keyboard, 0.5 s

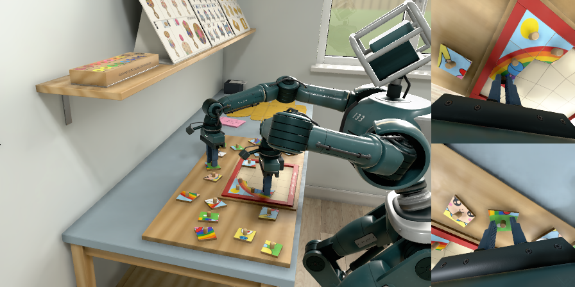R -2 589 1269, 1 100 -1, -47 1 88, 30. L 176 585 1051, 0 100 1, -3 -1 100, 10. Base. Camera 1409, 1 38 93, 100 -2 0

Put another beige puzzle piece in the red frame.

R> x30 L> z20
